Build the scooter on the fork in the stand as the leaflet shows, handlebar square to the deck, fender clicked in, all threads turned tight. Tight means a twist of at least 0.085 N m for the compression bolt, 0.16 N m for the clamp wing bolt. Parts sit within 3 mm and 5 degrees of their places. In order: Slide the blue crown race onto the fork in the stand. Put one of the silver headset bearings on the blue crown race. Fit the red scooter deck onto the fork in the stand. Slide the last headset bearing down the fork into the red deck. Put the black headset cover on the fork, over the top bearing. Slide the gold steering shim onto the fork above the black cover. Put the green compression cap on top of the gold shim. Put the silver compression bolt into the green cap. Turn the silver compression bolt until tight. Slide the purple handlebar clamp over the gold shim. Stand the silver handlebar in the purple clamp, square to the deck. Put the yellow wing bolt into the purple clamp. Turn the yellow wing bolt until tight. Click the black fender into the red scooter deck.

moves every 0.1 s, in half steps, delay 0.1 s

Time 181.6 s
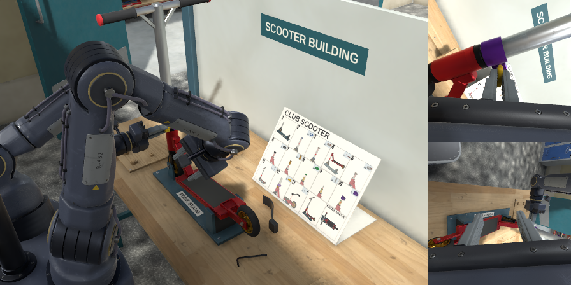C533 R478659465447571547447429547054e456570404 L454690567583500556528414458008e424619508

L500502497568502545500
L500502497532502522500
hold
L499502499500502500500
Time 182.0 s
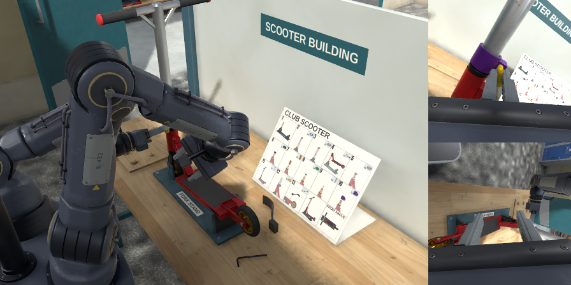C533 R478659465447571547447429547054e456570404 L454690567583500556550455426008e432627498

hold
hold
L500500497497500500536
hold
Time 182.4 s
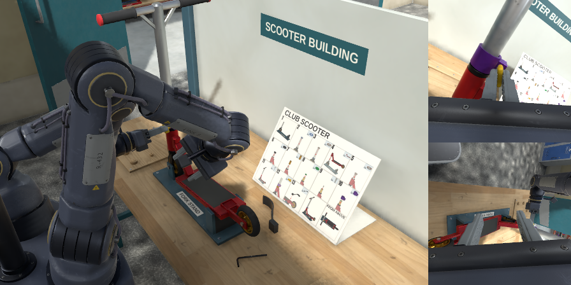C533 R478659465447571547447429547054e456570404 L454690567583500555549455426008e432627498

hold
L499500499
hold
hold
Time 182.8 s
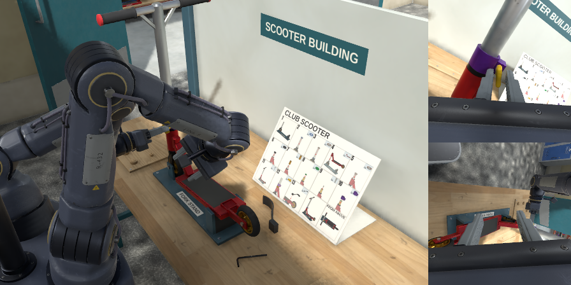C533 R478659465447571547447429547054e456570404 L454690567583501555549454426026e432626498

hold
hold
L497500500481500488500
L497500500447500463500
